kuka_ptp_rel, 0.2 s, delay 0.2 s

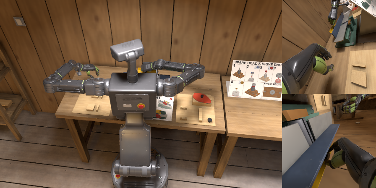R joints 75 45 -92 111 53 -30 -28, 511 -48 139, 67 8 -74, -9 100 2, 16, tips 15 26 124, 15 68 125, 6 45 63, -10 43 56, -22 42 51. L joints 72 91 -85 104 137 -48 -72, 402 352 168, 13 -23 -97, -48 84 -26, 24, tips 15 -27 124, 21 -66 126, 5 -66 125, -13 -67 121, -27 -68 110. Torso joints 468. Base. Camera -1079 -141 1501, 69 6 -72, 5 -100 -3

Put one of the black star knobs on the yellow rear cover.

R: PTP_REL {A1 0.02, A2 -0.01, A3 -0.02, A4 -0.04, A5 0.05, A6 0.03, A7 -0.04}
R: GRIP(20.8)
R: SET_thumb({thumb_x -0.1, thumb_y -5.0, thumb_z 0.2})
R: SET_index({index_x 0.0, index_y 5.2, index_z 0.2})
L: GRIP(24.3)
